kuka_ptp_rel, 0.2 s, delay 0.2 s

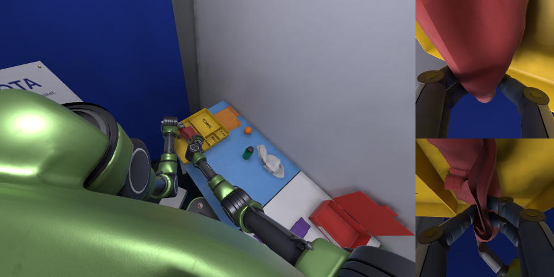R joints -61 24 55 -61 -49 -50, 477 328 95, 35 58 -73, -90 42 -10, 2, tips 0 -13 147, 12 6 148, -12 7 148. L joints 29 2 92 -15 -77 -57, 533 446 92, 66 -4 -75, -59 60 -55, 3, tips 0 10 147, 12 -12 147, -12 -9 148. Torso joints 725. Base. Camera 93 30 933, 45 21 -87, 42 -91 0

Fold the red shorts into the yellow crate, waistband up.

R: PTP_REL {A1 0.04, A2 -0.01, A3 -0.03, A4 -0.02, A5 0.06, A6 0.01}
R: GRIP(0.0)
L: GRIP(0.0)
